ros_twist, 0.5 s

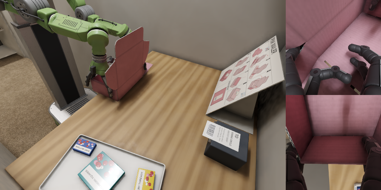R 586 -59 842, -3 -12 -99, 98 19 -5, 126, tips 18 -75 146, 18 69 148, -18 73 147, -18 -74 146. L 606 160 838, 68 -40 -61, -61 -77 -18, 86, tips 18 37 140, 18 -65 146, -18 22 98, -18 48 145. Base. Camera 1096 -363 1318, -46 57 -68, 76 64 3

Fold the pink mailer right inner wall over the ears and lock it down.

right_twist: {linear: {x: 0.005, y: -0.016, z: 0.007}, angular: {x: -0.34, y: -0.07, z: 0.02}}
right_gripper: {position: 0.114}
right_thumb: {thumb_x: 0.002, thumb_y: 0.001, thumb_z: 0.001}
right_index: {index_x: 0.000, index_y: 0.008, index_z: -0.001}
right_middle: {middle_x: 0.000, middle_y: 0.003, middle_z: 0.000}
right_ring: {ring_x: 0.000, ring_y: 0.000, ring_z: 0.000}
left_twist: {linear: {x: 0.000, y: 0.001, z: 0.000}, angular: {x: 0.00, y: 0.00, z: 0.00}}
left_gripper: {position: 0.083}
left_thumb: {thumb_x: 0.000, thumb_y: 0.000, thumb_z: 0.000}
left_index: {index_x: 0.000, index_y: 0.000, index_z: 0.000}
left_middle: {middle_x: 0.000, middle_y: 0.000, middle_z: 0.000}
left_ring: {ring_x: 0.000, ring_y: 0.000, ring_z: 0.000}
cmd_vel: {linear: {x: 0.000, y: 0.000}, angular: {z: 0.000}}
